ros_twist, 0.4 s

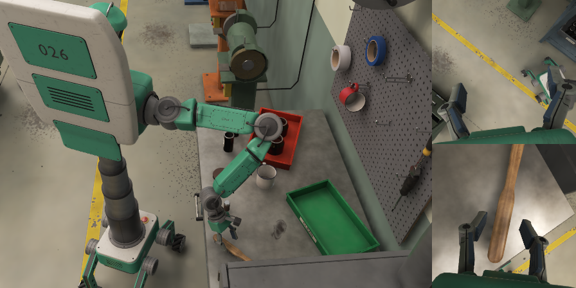R -190 -602 61, -16 -42 -89, -93 36 0, 56. L 370 352 332, 41 -14 -90, -30 -95 1, 116. Base. Camera -1051 -792 1494, 67 20 -71, 31 -95 2

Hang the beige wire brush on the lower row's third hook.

right_twist: {linear: {x: -0.009, y: -0.031, z: -0.071}, angular: {x: 0.00, y: 0.00, z: -0.02}}
right_gripper: {position: 0.056}
left_twist: {linear: {x: 0.000, y: 0.000, z: 0.000}, angular: {x: 0.00, y: 0.00, z: 0.00}}
left_gripper: {position: 0.116}
cmd_vel: {linear: {x: 0.000, y: 0.000}, angular: {z: 0.000}}
